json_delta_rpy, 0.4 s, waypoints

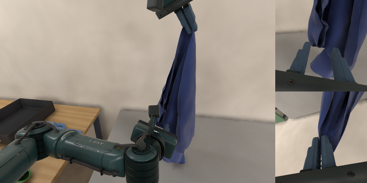R 543 -72 813, 37 -56 -74, 38 82 -43, 4. L 460 -8 521, 92 -17 -34, -24 -95 -18, 38. Base. Head 9 29. Camera 119 14 831, 87 13 -48, 15 -99 0

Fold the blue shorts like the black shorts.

{"right": {"position": {"x": -0.3, "y": 0.2, "z": 0.7}, "rotation": {"roll": -0.1, "pitch": -0.1, "yaw": 0.0}, "grip": 0.06}, "left": {"position": {"x": 28.3, "y": -6.1, "z": -9.4}, "rotation": {"roll": 1.9, "pitch": -0.3, "yaw": -0.8}}, "base": {"forward": -0.1, "left": -0.1, "turn_left": 0.0}}
